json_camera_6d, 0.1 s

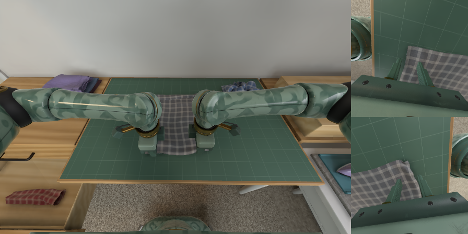R 86 103 483, 0 62 79, 0 79 -62, 41. L -79 110 479, 0 62 78, 0 -78 62, 41. Base. Head 0 52. Camera 1282, 0 -62 -78
{"right": {"position": [0.086, 0.103, 0.483], "rotation": [1.000, 0.004, 0.000, -0.003, 0.788, -0.616], "gripper": 0.041}, "left": {"position": [-0.079, 0.110, 0.479], "rotation": [-1.000, 0.000, 0.005, 0.004, -0.783, 0.622], "gripper": 0.041}, "base": [0.000, 0.000, 0.000], "head": [0.002, 0.901]}

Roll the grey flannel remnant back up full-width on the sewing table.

{"right": {"position": [0.085, 0.111, 0.491], "rotation": [1.000, 0.004, 0.001, -0.003, 0.788, -0.616], "gripper": 0.041}, "left": {"position": [-0.081, 0.116, 0.490], "rotation": [-1.000, 0.000, 0.006, 0.003, -0.784, 0.621], "gripper": 0.041}, "base": [0.000, 0.000, 0.000], "head": [0.002, 0.902]}
